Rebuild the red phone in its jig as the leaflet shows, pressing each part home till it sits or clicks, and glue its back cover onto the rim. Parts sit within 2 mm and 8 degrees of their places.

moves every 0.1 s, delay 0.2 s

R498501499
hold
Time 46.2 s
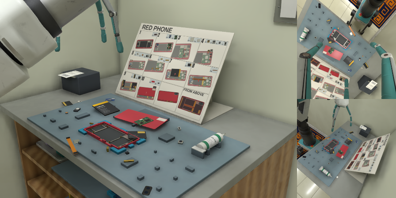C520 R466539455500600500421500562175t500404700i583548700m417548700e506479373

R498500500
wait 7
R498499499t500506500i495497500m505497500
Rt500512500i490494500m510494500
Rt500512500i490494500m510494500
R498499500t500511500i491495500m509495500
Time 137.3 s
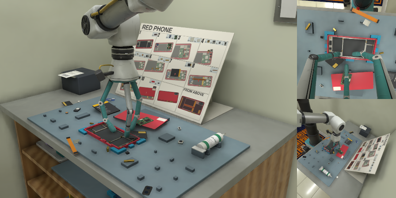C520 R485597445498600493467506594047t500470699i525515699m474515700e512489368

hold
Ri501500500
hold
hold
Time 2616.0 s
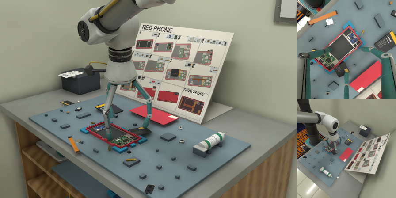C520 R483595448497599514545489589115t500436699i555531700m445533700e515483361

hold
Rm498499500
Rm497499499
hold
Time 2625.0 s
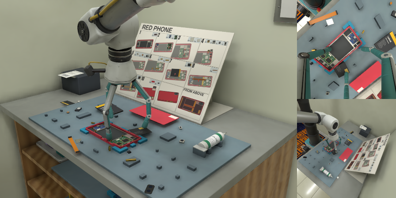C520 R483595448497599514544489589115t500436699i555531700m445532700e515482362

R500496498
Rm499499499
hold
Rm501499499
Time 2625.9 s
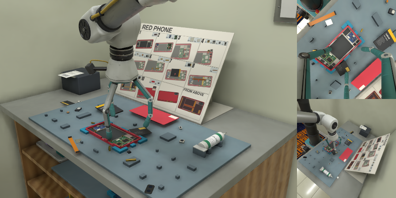C520 R484594448497599515548489587115t500436700i555531700m445532699e516482359

R496507501500494500500
Rt500499500
hold
hold
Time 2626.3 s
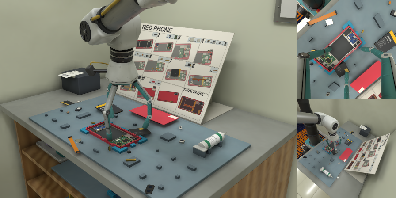C520 R483596448495599514544490589115t500436699i555531700m445532699e515482361

hold
Rt500500501m500500501
hold
hold
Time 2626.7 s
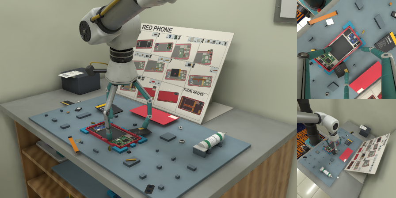C520 R483596449496599514543489589115t500436699i555531700m445532699e515482362

hold
hold
hold
Rt500501500
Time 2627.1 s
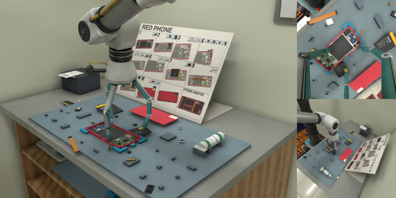C520 R483595449497599514544489589115t500435700i555531700m445532699e515482362

hold
Rt500502501m499501502
Rt500502501
hold
Rt500502500
hold
R499504498501502502500
R501499497501505502500
R501496497501506502500m498500500
R501496497
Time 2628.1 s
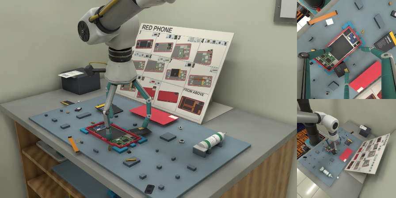C520 R483595449497599514544489589115t500436700i555531700m446533700e515483361

Rm498499499
Rt500499500m500500499
hold
Rm501500500
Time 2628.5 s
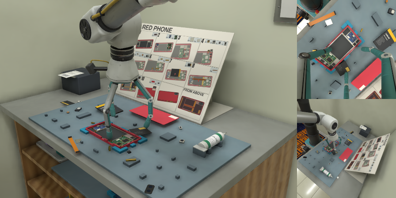C520 R484594448496599515549489587115t500437700i555531700m444532700e516482359

R498501499
R498505499500500499500
R497509499
R496510500500497499500
R496508501500494500500
R496507501500494500500
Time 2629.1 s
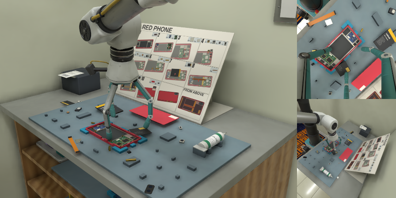C520 R484595448496599515549489587115t500436700i555531700m444532700e515483359

Rt500499500
R498506500
hold
hold
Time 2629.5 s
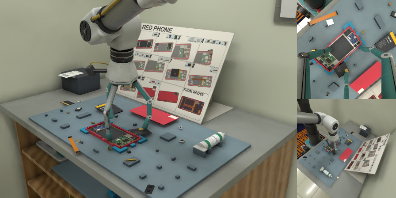C520 R483596448495599514544490589115t500436699i555531700m444532699e515483361

hold
hold
Rm501501501
Rm501502501
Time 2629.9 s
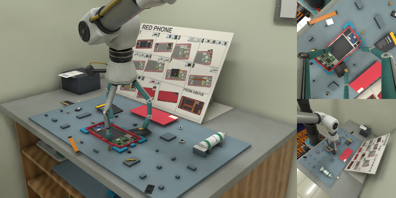C520 R483595449496599514544489589115t500435699i555531700m444531699e515483361

Rt500501501
Rm502502501
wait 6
R499506499m502502501e500499502
R500501498501502501500e501497500
R501496497501505501500
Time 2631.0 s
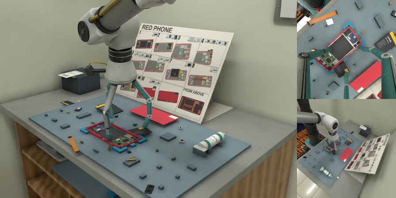C520 R483595448497599514544489589115t500436700i555531700m444532699e515483361

R501495498501505501500m501502501
hold
R498498499m499499500
hold
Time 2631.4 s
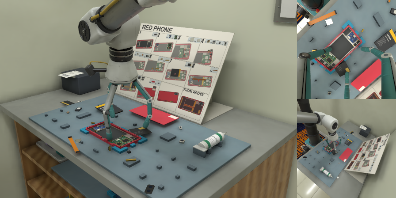C520 R484595448497599514548489587114t500436700i555531700m446534700e516482360

Rm499498499
hold
R498503500
R498507500
R498510500500498500500
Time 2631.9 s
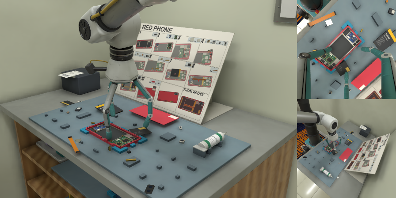C520 R484594448496599515548489587115t500436700i555531700m445532699e516482359

R497509501500495500500
R496507501500494500500
hold
hold
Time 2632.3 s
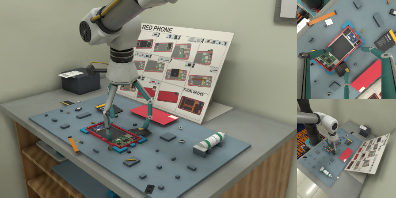C520 R484595448496599514546489588115t500436700i555531700m445532699e516482360

hold
hold
Rt500500499
Rm500501501
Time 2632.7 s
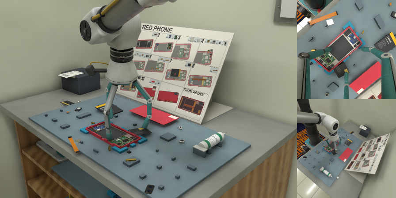C520 R483596449495599514543490589115t500436700i555531700m445532699e515482362

hold
Rt500501501
hold
hold
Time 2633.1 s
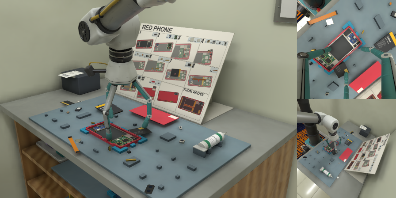C520 R483595449496599514544489589115t500435698i555531700m445531699e515482361

Rt500501501m499501502
hold
Rm499502502
Rm499502501
hold
Rt500502501
hold
R499505498500501501500
R501499497500504502500t500502500m498502500
R501496497501506502500m498502500
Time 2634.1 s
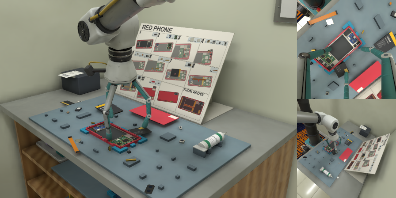C520 R483595449497599514544489589115t500436700i555531700m445532700e515482361

hold
Rt500499500
R498499499500500500500m500499500
hold
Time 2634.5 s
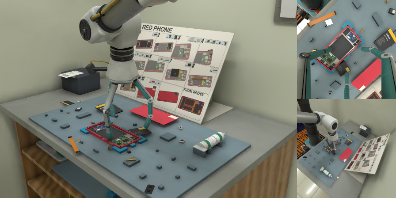C520 R484594448496599515549489587115t500437700i555531700m444534700e516482360

R499500500m501498499
R499501500
R498505500500500499500
R498509500
R496510500500497499500
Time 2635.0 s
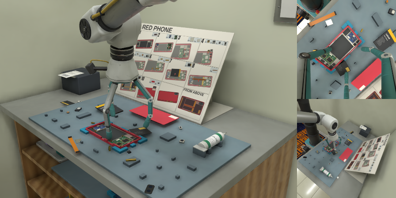C520 R484594448496599515548489587114t500436700i555531700m445532699e516482359

R496507501500494500500
R496507501
Rt500499500
hold
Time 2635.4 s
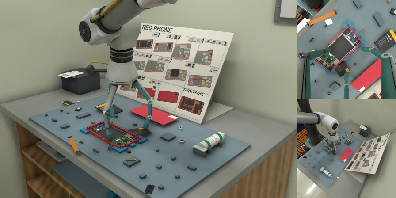C520 R484595448496599514546489588114t500436700i555531700m445532699e515483361

hold
Rm500501501
hold
hold
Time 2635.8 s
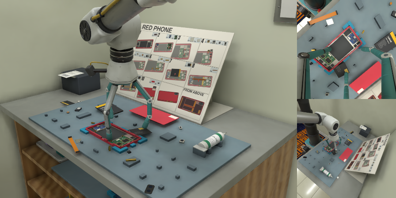C520 R483596449496599513544490589115t500436699i555531700m445531699e515482362

hold
Rm500502501
Rt500501500
Rm499502502
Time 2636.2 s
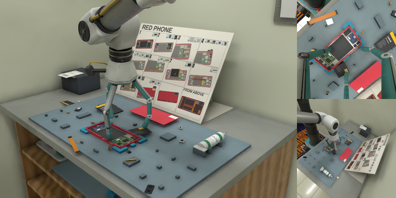C520 R483595449497599514544489589115t500435699i555531700m445531699e515483362

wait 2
Rt500501501m499502501
hold
Rm499503501
hold
R499506498
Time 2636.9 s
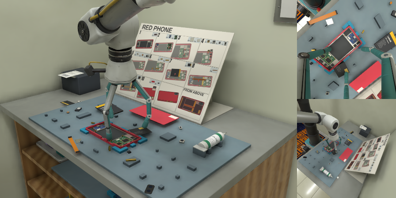C520 R483595449497599514544489589115t500436700i555531700m445531700e515483362

R500502498501502502500m499503500
R501497497501505501500t500501500
R501496497501505501500m498502500
hold
Rt500499500m499499500
Rm500498500
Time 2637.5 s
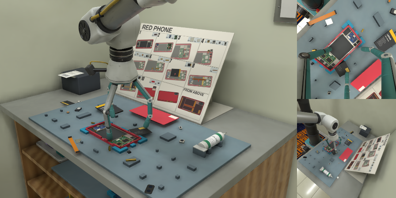C520 R484595448497599514548489587115t500437700i555531700m444534700e515482360

hold
hold
R498505499
R498509500e499502505
R497510501500497500500e499501507
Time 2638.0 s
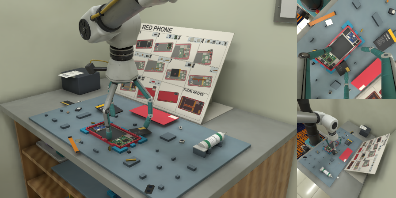C520 R484594448496599515548489587116t500436700i555531700m444532700e516482359

R496507502500495500500e500498508
R496507501500495500500m501501500e500499506
Rt500501500e499503503
R498506499501499500500
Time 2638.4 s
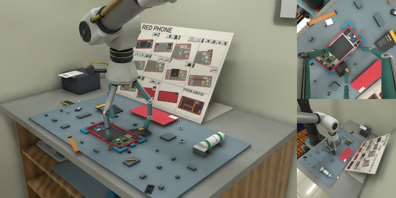C520 R484596448496599514545489589116t500435699i555531700m444532700e515482361

hold
Rm502500500
Rt500502501
hold
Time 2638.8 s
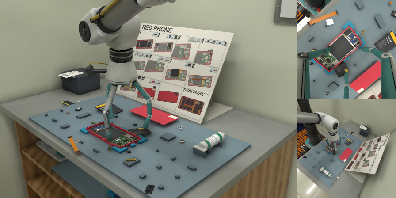C520 R483596448496599514544489589116t500435699i555531700m443532699e515482362

R498506499m503499501
hold
Rm503499502
Rt500503501
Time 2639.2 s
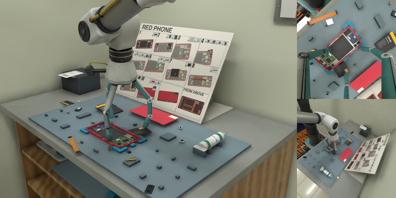C520 R483595448497599514544489589116t500435699i555531700m443532698e515482361

hold
hold
Rt500504500m504499501
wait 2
Rm504499502
R498506499
R500501498501502502500
R501496498501505502500
R501496498501505501500m504498501
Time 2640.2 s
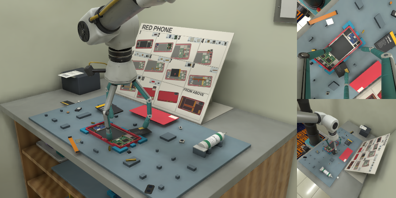C520 R483595448497599514544489589115t500436699i555531700m444532700e515482362

R499496498t500499500m502498500
Rt500498500m499499499
Rt500498500m497501499
Rm497501499
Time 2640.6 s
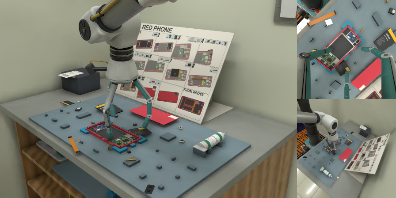C520 R484594448497599515548489587111t500438700i555531700m448531701e516482360

Rt500499500
R498503499
R498508499
R497510500500498500500
R496509501500495500500
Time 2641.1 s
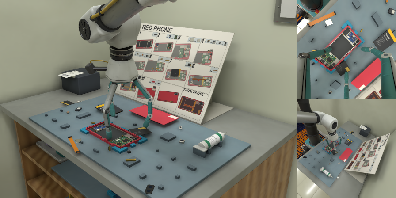C520 R484594448497599515548488587115t500436700i555531700m445532700e516482359

R496507501500494500500
hold
hold
hold
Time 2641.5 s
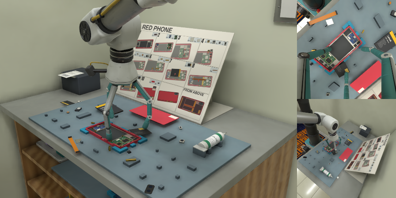C520 R483596448495599514544490589115t500436699i555531700m445532700e515482361

hold
hold
hold
Rm501501501
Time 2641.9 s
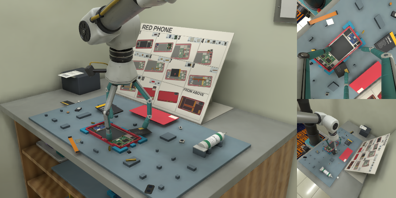C520 R483596449496599514544489589115t500435699i555531700m444531699e515482361

Rt500501500
Rt500502500
hold
Rt500502501
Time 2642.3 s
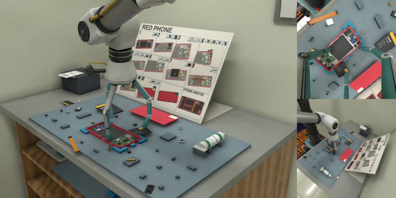C520 R483595449497599514544489589115t500435699i555531700m444532699e515483361

Rm500501501
Rm500502501
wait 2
Rm500501502
hold
R499504499501501502500
R501499498501504502500t500502500
R501496498501506502500
Rt500502500m499501500
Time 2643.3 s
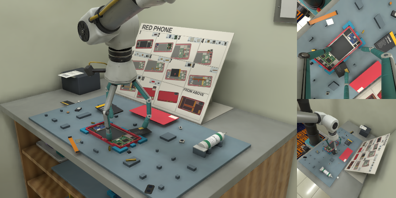C520 R483595448497599514544489589115t500436700i555531700m445532700e515483361

R499497498500502500500t500499500
Rm499499499
hold
Rm500499499
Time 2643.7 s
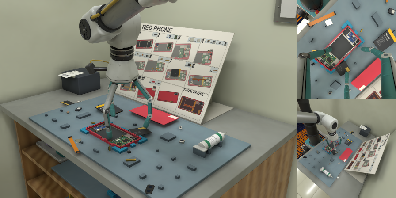C520 R484594448496599515549489587115t500437700i555531700m445533701e516482359

R498501499
R497505499
R497509500e499503505
R496510501500497500500e499502508
R496508502500494500500e500499508
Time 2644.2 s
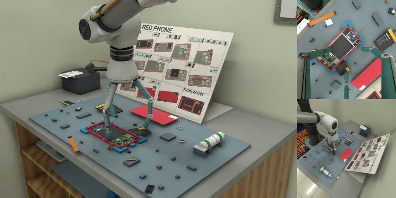C520 R484595448496599515549489587115t500436700i555531700m445532699e515482359

hold
hold
hold
hold
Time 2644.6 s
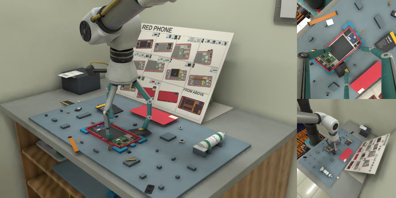C520 R483596448495599513544490589115t500436699i555531700m444532699e515482362

hold
hold
Rm501501501
Rt500502501
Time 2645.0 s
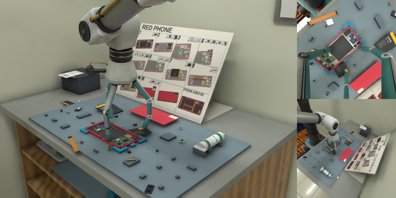C520 R483596449496599514544489589116t500435699i555531700m444531699e515482362

R498507499501499501500m501502502
hold
R499507499
Rt500502500
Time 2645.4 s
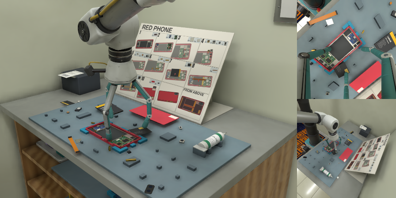C520 R483595448497599514544489589116t500435700i555531700m444531699e515482362

hold
hold
Rt500503500m501503501
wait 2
R499506499501500502500m501503501
R500501498501503502500
R501496498501505502500t500502501
R501496498501505501500t500502501
R500496498t500500501
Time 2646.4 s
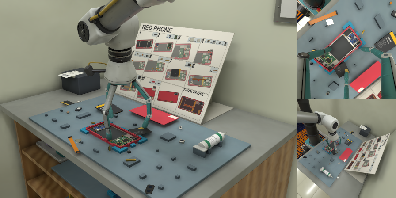C520 R483595448497599514545489589115t500436699i555531700m445532700e515482361

Rt500498500m499499500
Rt500498499m499498499
hold
hold
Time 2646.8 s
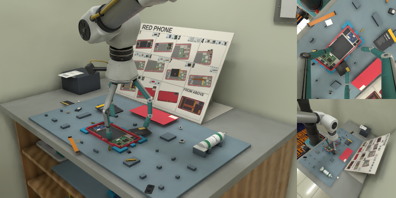C520 R484594448497599515549488587114t500437700i555531700m445534700e516482359

R499505500
R498509500500499500500
R497511501500497500500
R496508501500494500500
R496507501
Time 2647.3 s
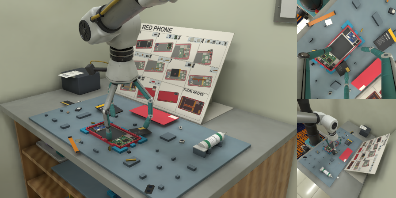C520 R484595448496599515549488587115t500436699i555531700m444532699e516482360

R497506500500496500500t500500501
hold
hold
hold
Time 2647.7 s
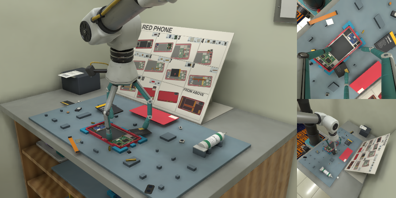C520 R483596449495599514544490589116t500436699i555531700m444532699e515482361

Rm502500501
hold
hold
hold
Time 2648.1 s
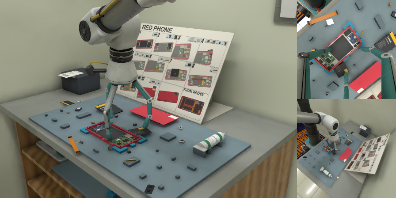C520 R483595449496599514543489589116t500435699i555531700m443532699e515482362

Rm502500502
Rt500501501
Rm503501502
Rt500502500
Rt500502500m503501501
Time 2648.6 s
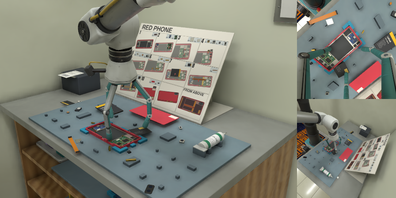C520 R483595449497599514544489589116t500436700i555531700m444532700e515482361

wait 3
R498506499501500502500
R499502498501503502500
R501497497501505502500
R500496497500505501500
R499496498500503501500
Rt500499500m499499500
